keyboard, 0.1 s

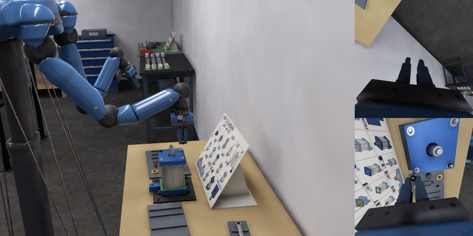R 2 633 1551, 0 100 1, -99 0 -11, 13. L -252 512 2114, 37 86 36, -69 0 73, 19. Base. Camera 843, -1 32 95, 100 3 0

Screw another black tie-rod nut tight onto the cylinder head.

R> r2 s22 x13
